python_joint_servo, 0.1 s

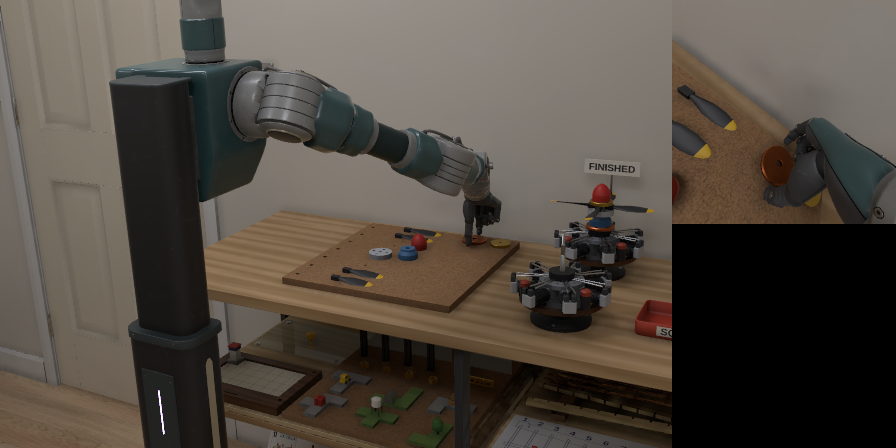R joints 59 30 -68 48 60 -40 16, 733 -224 33, -1 6 -100, 100 8 0, 48, tips 15 4 124, 15 90 125, 6 44 75, -10 40 66, -21 39 59. Torso joints 777. Base. Camera -1105 -952 695, 82 49 -30, 50 -86 -5
arm.servo_j([1.038, 0.529, -1.185, 0.841, 1.054, -0.699, 0.272])
arm.gripper.move(0.048)
arm.move_thumb(0.015, 0.004, 0.124)
arm.move_index(0.015, 0.090, 0.125)
arm.move_middle(0.006, 0.044, 0.075)
arm.move_ring(-0.010, 0.040, 0.066)
arm.move_little(-0.021, 0.039, 0.059)
torso.move(0.777)
base.move(0.000, 0.000, 0.000)

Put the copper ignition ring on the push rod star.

arm.servo_j([1.035, 0.523, -1.184, 0.829, 1.055, -0.691, 0.266])
arm.move_thumb(0.015, 0.003, 0.124)
arm.move_ring(-0.010, 0.039, 0.066)
arm.move_little(-0.022, 0.039, 0.059)
